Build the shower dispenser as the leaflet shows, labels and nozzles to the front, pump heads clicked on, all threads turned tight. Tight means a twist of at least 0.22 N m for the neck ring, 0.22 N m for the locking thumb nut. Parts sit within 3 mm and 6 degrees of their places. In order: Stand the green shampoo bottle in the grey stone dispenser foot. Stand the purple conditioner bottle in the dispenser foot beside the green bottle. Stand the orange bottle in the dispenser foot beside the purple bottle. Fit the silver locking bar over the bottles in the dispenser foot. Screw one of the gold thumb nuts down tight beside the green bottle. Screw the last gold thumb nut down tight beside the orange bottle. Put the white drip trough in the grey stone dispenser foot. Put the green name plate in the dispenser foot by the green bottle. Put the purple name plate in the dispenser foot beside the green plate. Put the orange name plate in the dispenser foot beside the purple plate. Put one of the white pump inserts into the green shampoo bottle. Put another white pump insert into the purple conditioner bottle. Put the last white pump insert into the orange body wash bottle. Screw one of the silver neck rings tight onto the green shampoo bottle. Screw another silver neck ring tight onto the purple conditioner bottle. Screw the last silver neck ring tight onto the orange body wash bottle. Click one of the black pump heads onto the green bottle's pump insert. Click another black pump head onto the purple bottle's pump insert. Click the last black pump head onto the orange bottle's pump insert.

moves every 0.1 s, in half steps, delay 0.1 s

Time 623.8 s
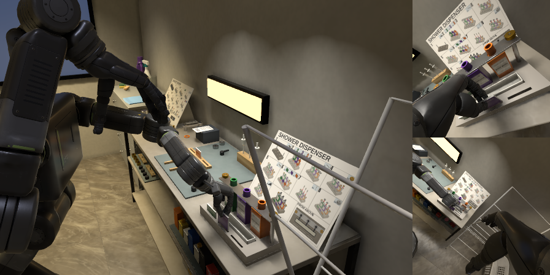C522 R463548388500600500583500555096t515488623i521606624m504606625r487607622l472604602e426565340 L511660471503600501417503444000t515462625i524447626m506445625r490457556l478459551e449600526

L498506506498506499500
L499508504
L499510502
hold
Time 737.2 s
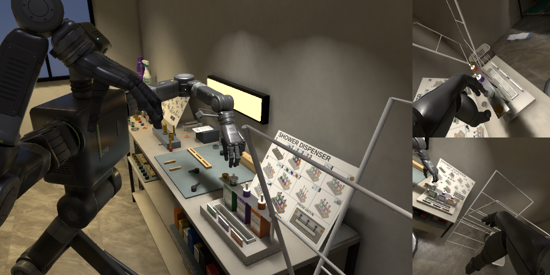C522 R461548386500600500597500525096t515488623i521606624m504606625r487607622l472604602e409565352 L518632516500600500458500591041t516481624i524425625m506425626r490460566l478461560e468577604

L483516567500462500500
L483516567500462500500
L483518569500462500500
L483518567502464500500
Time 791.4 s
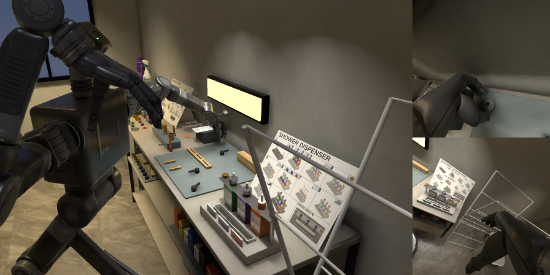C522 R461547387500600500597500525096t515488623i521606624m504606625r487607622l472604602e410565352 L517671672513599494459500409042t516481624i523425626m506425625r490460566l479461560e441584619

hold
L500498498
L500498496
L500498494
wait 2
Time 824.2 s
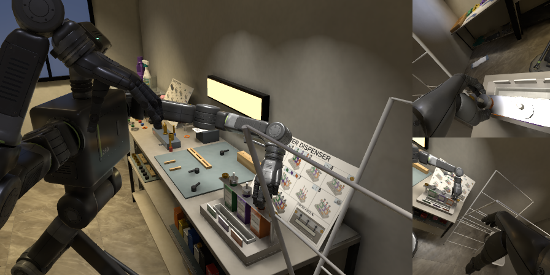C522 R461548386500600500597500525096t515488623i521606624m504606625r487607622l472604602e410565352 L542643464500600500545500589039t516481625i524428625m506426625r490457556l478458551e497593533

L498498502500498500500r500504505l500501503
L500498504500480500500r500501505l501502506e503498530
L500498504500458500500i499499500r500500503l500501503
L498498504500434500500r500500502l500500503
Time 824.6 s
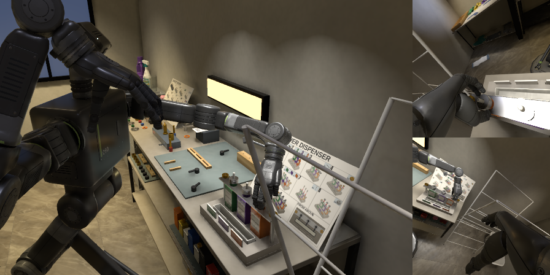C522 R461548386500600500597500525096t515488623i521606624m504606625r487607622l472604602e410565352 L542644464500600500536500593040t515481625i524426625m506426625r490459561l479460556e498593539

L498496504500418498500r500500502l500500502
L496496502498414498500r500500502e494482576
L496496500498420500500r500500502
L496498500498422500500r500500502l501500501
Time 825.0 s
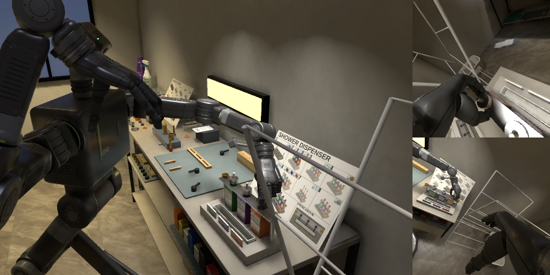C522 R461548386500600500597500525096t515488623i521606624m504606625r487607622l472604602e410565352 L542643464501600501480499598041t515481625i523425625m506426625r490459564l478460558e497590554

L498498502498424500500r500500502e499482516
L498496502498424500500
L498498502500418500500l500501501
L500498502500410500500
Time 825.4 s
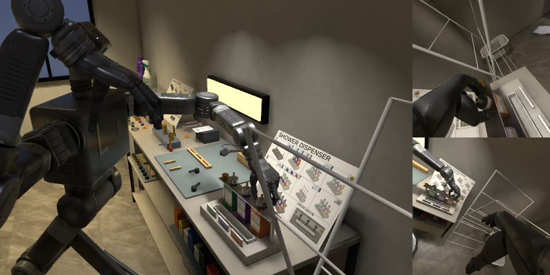C522 R461548386500600500597500525096t515488623i521606624m504606625r487607622l472604602e410565352 L542644464500600501431500572041t515481625i523425625m506426625r490459566l479460559e497587555

L500498500500406500500
L500498500500402500500
L498496502500400500500e506500418
L498496502500400500500
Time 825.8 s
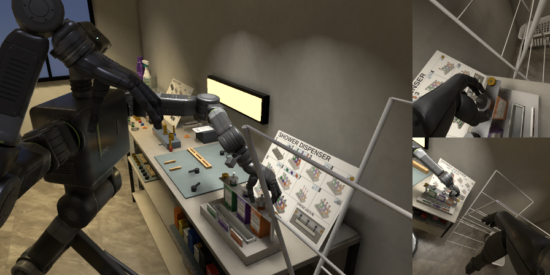C522 R461548386500600500597500525096t515488623i521606624m504606625r487607622l472604602e410565352 L542644464500600500401500511041t515481625i523425625m506426625r490459566l479461560e499588542

L500496502502400500500
L498498502502398500500
L496500504502414500500t500494500i500505500m500505500e484506411
L494500504502444500500
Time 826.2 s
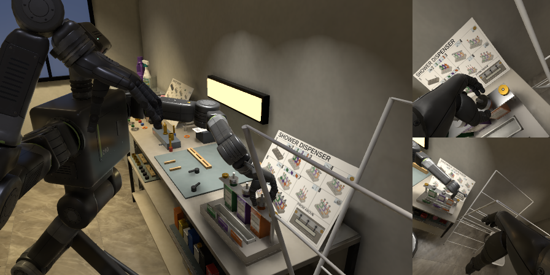C522 R461548386500600500597500525096t515488623i521606624m504606625r487607622l472604602e410565352 L542643464500600500418500443040t515481625i523426625m506426625r490459566l479461560e497590523

L496498504502472502500t500494500i500505500m500505500
L498498502500490502500t500496499i500502500m500502500
L498498502t501484495i499507498m500507497r500500498l500499498
Lt503473491i499512496m500512495r500500497l501500497
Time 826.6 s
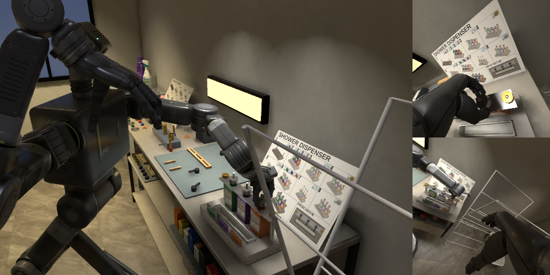C522 R461548386500600500597500525096t515488623i521606624m504606625r487607622l472604602e410565352 L542643464500600500431500428031t515476625i523430625m506430626r490459566l479461560e496590519

L498498502500510500500r500500497l501500497
L498498502500532500500i499513497m500513496r500500497l501499497
L498498504500556500500t502476492i498512497r500500497l501500498
L498498504500580500500t501477493m500512496r500500497l500500498e514488577
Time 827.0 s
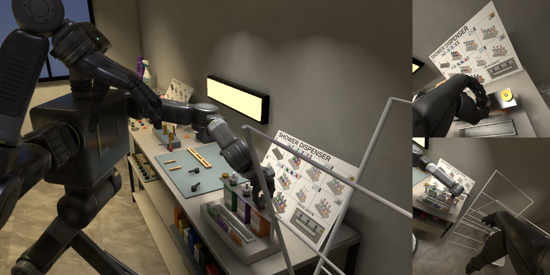C522 R461548386500600500597500525096t515488623i521606624m504606625r487607622l472604602e410565352 L542643464500600501420500440027t516473624i524431625m506431625r490459562l479460556e497590526

L500498504500594500500t501479493i498511497m500511496r500500497l500500498
L498498504500600500500t501478493l500500498
L498498502498598500500t501479494r500499497l500499498e500494588
L500498502498600502500t500480494i499510498m500510497l500499498
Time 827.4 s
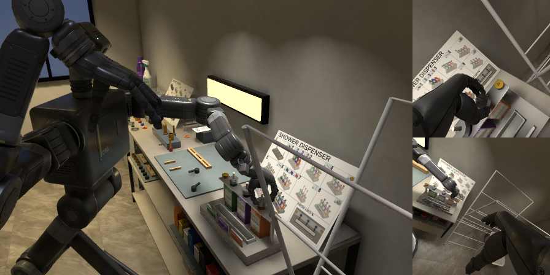C522 R461548386500600500597500525096t515488623i521606624m504606625r487607622l472604602e410565352 L542644464500600501400500503028t516474624i524431625m506431625r490460559l479460553e498588544

L500498502498598500500
L498498502498592500500t500481495i499509498r499499499l500499499e494496550
L500498502498586500500t500482495m500509497e497486532
L500498502498578500500t500483495r499498499
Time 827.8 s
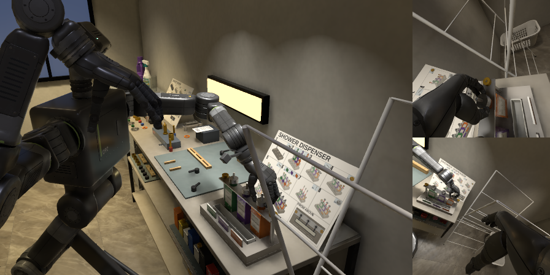C522 R461548386500600500597500525096t515488623i521606624m504606625r487607622l472604602e410565352 L542644464500600501425499566028t516474624i524432625m506431625r490458556l478459551e497586555

L500498502498576500500i499508498
L500498502500574500500t500484496m500508497
L500498502500576500500t501483495
L500498502500580500500m500509497
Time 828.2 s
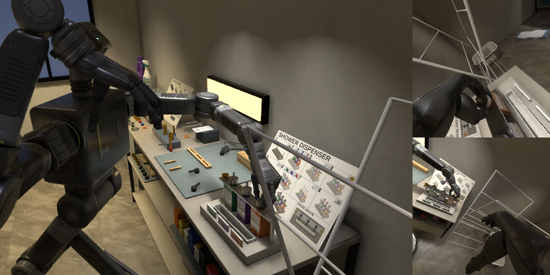C522 R461548386500600500597500525096t515488623i521606624m504606625r487607622l472604602e410565352 L542644464500600501471499596028t515474624i524432625m506431625r490457556l478459551e497590553

L500498502500588500500
L498500502500594500500t500484496i499507498m500507498
L498498502498574500500t500493498i499503499m500503499
L498498500498544500500t499500500i500499500m500499500
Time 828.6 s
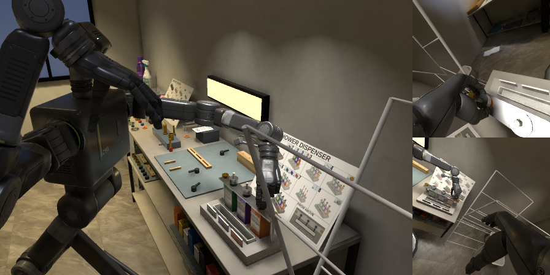C522 R461548386500600500597500525096t515488623i521606624m504606625r487607622l472604602e410565352 L542644464500600500533500594028t516475624i524432625m507431625r490457556l478459551e498593537

L498498502500520500500t500501500
Lt499501500i500498500m500498500
Lt499501500i500497500m500497500
Lt499503500i500496500m500496500
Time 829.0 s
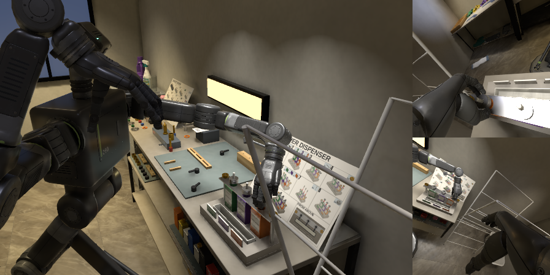C522 R461548386500600500597500525096t515488623i521606624m504606625r487607622l472604602e410565352 L542644464500600499546501589033t516477624i524430625m507429625r490457556l478459551e498593533

hold
Lm500499500
Lt500501500i500499500r500501502l500501502
L500498504t500501500r500502504l500501503
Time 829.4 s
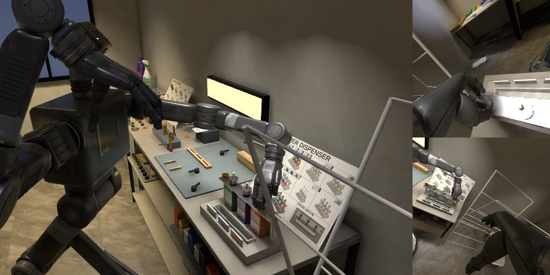C522 R461548386500600500597500525096t515488623i521606624m504606625r487607622l472604602e410565352 L542644464500600500546500589039t516480624i524426625m507426625r490457556l478459551e498593533

Lm500499500r501503505
Li500499500r500501506l501501506
hold
Lt499501500r500499503
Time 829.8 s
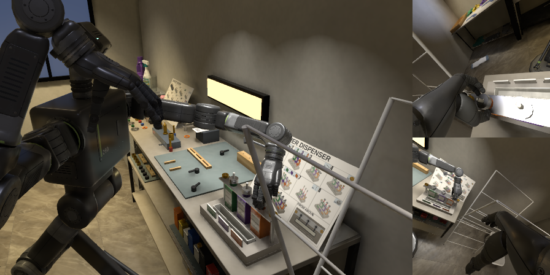C522 R461548386500600500597500525096t515488623i521606624m504606625r487607622l472604602e410565352 L542644464500600500546500589041t516481624i524425625m507425625r490460563l479460558e498593533

L498498502500492500500r500500502
L498498502500472500500l500501501e502498542
L498498504500448500500r500501501
L498496506500428498500r500500501
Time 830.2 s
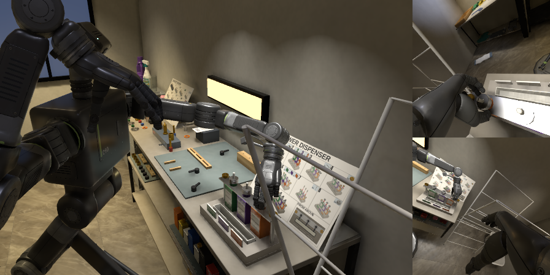C522 R461548386500600500597500525096t515488623i521606624m504606625r487607622l472604602e410565352 L542644464500600500527500596041t515481624i524425625m507425625r490460565l478461559e498593541

L498496504500416498500
L498496502498418500500
L496496500498424500500e498468540
L496498500498426500500
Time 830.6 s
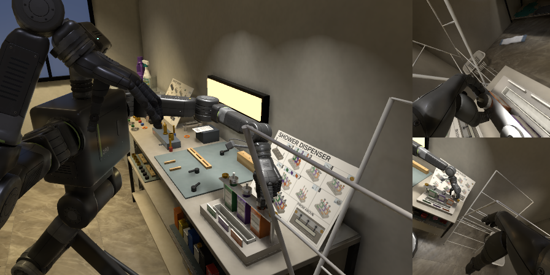C522 R461548386500600500597500525096t515488623i521606624m504606625r487607622l472604602e410566352 L542644465501600501469499595041t515481624i524425625m507425625r490460566l478461560e497589554

L498498500498426500500e497492512
L498498502498426500500e498514500
L500498504498418500500
L500498502500412500500
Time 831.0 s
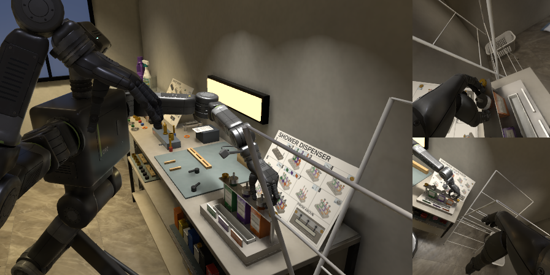C522 R461548386500600500597500525096t515488623i521606624m504606625r487607622l472604602e410565352 L542644464500600500423500564041t515481624i524425625m507425625r490460566l478461560e497589555

L500498500500406500500
L498498500500402500500e507502430
L500498502500400500500
L500496502502398500500t500499500
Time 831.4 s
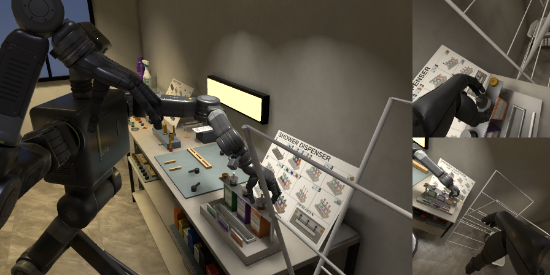C522 R461548386500600500597500525096t515488623i521606624m504606625r487607622l472604602e410566352 L542644464500600500400500499041t515481624i524425625m507425625r490460566l478461560e498589542

L498498504502420500500t500495500i500504500m500504500e496502420
L496498504502452500500
L498498504502476500500t500495500i500504500m500504500
Lt500496500i500504500m500504500
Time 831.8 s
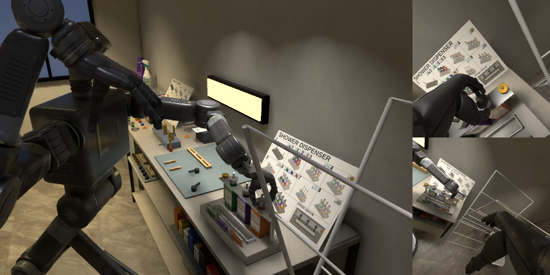C522 R461548386500600500597500525096t515488623i521606624m504606625r487607622l472604602e410565352 L542644464501600501409501459033t515477624i524429625m507429625r490460566l478461560e498590531

Lt500501500i500504500m500504500
Lt501491498i499503499m500504499r500500499
L498498502500512500500t502475492i498509497m499509496r500500497l501499498
L498498502500532500500t504463486i498515496m499514494
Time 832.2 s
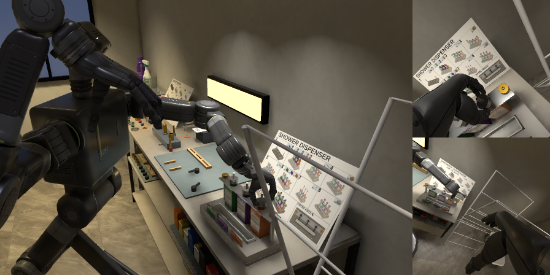C522 R461548386500600500597500525096t515488623i521606624m504606625r487607622l472604602e410565352 L542644464500600501408501462029t515475624i523431625m506431625r490460565l479461559e498590531

L498498504500558500500t503468488i498515496r500500497l501499497
L500498504500578500500i498516496m500515495r500500497
L500498504500590502500t502471490i498515496r500500497l500500498e500492578
L498498504498594502500t501474491i499514496m500513495r500500497l500500498
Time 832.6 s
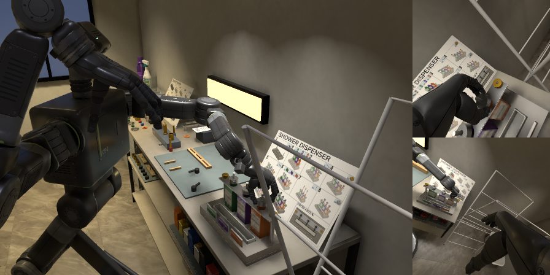C522 R461548386500600500597500525096t515488623i521606624m504606625r487607622l472604602e410565352 L542644464500600501401500513028t516474624i523431625m506431625r490460561l479460556e498589545

L498498502498594500500t501477493i499512497m500512496l500500498
L498498502498592500500t500480494i499510498m500510497r500499497l500499498e494496550
L500498502500588500500t500482495i499508498m499509497l500499498e497486530
L500498502498582500500t500484495i499507498m499508497r500499498l500499498
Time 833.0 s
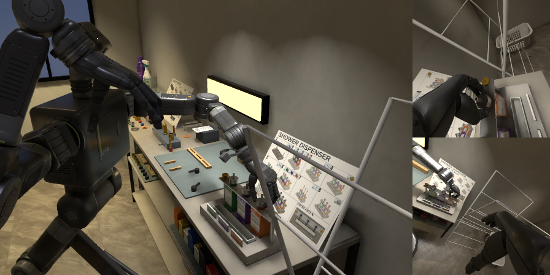C522 R461548386500600500597500525096t515488623i521606624m504606625r487607622l472604602e410565352 L542644464501600501431499572028t515474624i524431625m506431625r490459558l478459553e497588555

L500498502498572500500t500489497i499505499m500505498
L500498504498550500500t500497500i500502500m501502500r500500501l500500501
L500498502498528502500t500501500i500499500m501499500
L498498502500512502500i500499500m500499500
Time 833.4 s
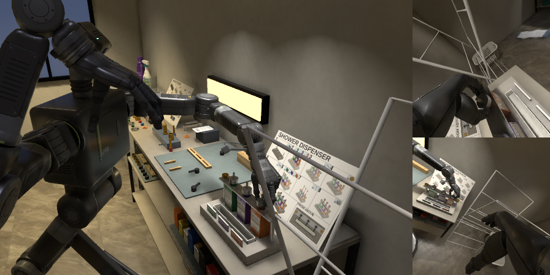C522 R461548386500600500597500525096t515488623i521606624m504606625r487607622l472604602e410565352 L542644464501600500463500593031t516476624i524430625m507430625r490459558l478459553e497590555

L498498502500504500500t499501500i500498500m500498500
Lt499501500i500498500m500497500
Lt499505500i500496500m500495500r500501501l500501501
Lm500497500r500502503l500500502
